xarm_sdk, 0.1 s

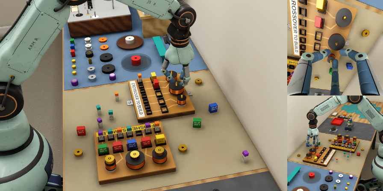R 515 94 93, 0 3 -100, 96 -28 -1, 27, tips 0 -22 146, 19 11 146, -18 11 146. Base. Camera 224 -832 809, 14 77 -63, 98 -21 -5
arm.set_servo_cartesian([515.4, 93.6, 93.2, -179.7, -2.0, 73.6])
arm.set_gripper_position(164)
arm.move_thumb(0.0, -22.1, 146.5)
arm.move_index(19.1, 11.0, 146.4)
arm.move_middle(-18.2, 10.7, 146.0)
base.move(0.0, 0.0, 0.0)

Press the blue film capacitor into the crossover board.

arm.set_servo_cartesian([547.9, 61.8, 91.6, -179.9, -0.9, 82.9])
arm.set_gripper_position(167)
arm.move_thumb(0.0, -22.5, 146.7)
arm.move_index(18.7, 11.4, 146.3)
arm.move_middle(-18.1, 10.3, 146.0)
base.move(-0.1, 0.0, 0.0)
